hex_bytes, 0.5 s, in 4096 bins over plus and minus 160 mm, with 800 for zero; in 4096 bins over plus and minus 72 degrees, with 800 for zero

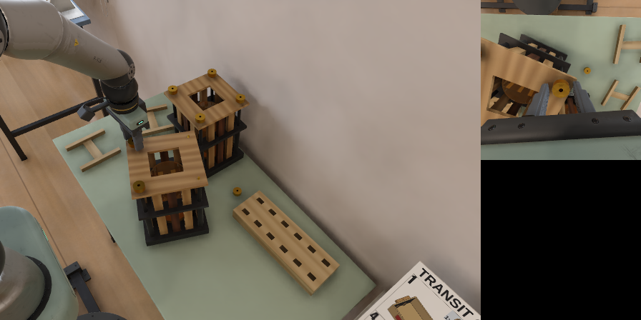R -226 708 616, 0 100 0, -70 0 71, 38. Base. Camera 985, 5 78 62, 100 -6 0

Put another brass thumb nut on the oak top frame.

76577F60A8017FE6F4943800800800
